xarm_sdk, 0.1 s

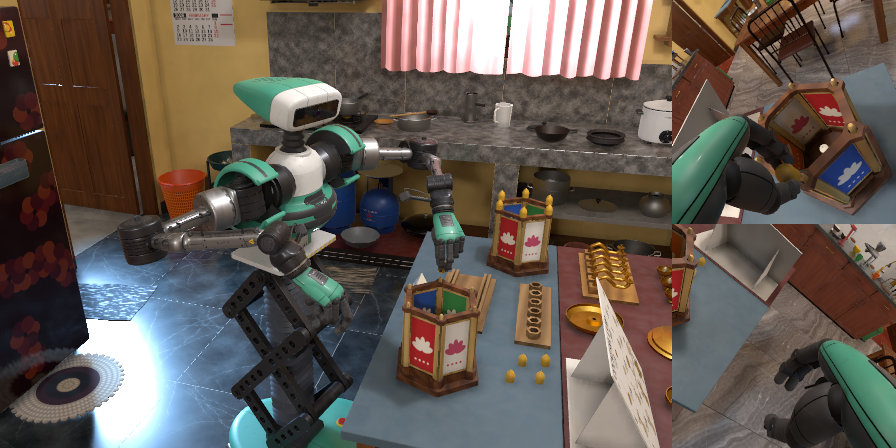R 397 -401 331, 0 0 -100, 96 26 0, 34, tips 15 22 124, 24 71 125, 6 71 125, -10 40 66, -21 39 60. L 444 81 272, 1 -4 -100, -64 77 -4, 16, tips 15 -34 125, 21 -65 127, 4 -66 127, -10 -40 66, -21 -39 59. Base. Camera 1003 -1281 1031, -50 76 -40, 84 54 -2
right.set_servo_cartesian([397.1, -400.9, 330.8, -179.7, 0.1, 105.2])
right.set_gripper_position(301)
right.move_thumb(15.4, 22.2, 124.1)
right.move_index(23.6, 70.9, 125.3)
right.move_middle(6.2, 71.5, 125.4)
right.move_ring(-9.9, 40.1, 66.2)
right.move_little(-21.2, 39.1, 59.8)
left.set_servo_cartesian([444.2, 80.8, 272.0, -177.6, -1.0, -140.0])
left.set_gripper_position(144)
left.move_thumb(15.4, -34.1, 125.0)
left.move_index(21.0, -65.1, 126.7)
left.move_middle(4.1, -65.6, 127.3)
left.move_ring(-9.7, -40.3, 65.7)
left.move_little(-20.7, -38.9, 59.4)
base.move(0.0, 0.0, 0.0)

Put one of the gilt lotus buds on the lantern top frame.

right.set_servo_cartesian([396.6, -400.4, 331.0, -179.7, 0.1, 105.2])
right.set_gripper_position(307)
right.move_thumb(15.4, 22.1, 124.1)
right.move_index(23.6, 70.8, 125.3)
right.move_ring(-9.9, 40.0, 66.4)
right.move_little(-20.5, 39.0, 59.2)
left.set_servo_cartesian([444.9, 77.0, 265.7, -177.3, -1.0, -140.5])
left.set_gripper_position(16)
left.move_thumb(15.5, -48.1, 120.8)
left.move_index(20.9, -58.7, 125.2)
left.move_middle(4.1, -58.9, 124.7)
left.move_ring(-9.7, -40.1, 65.2)
left.move_little(-21.1, -38.8, 59.6)
base.move(0.0, 0.2, 0.0)
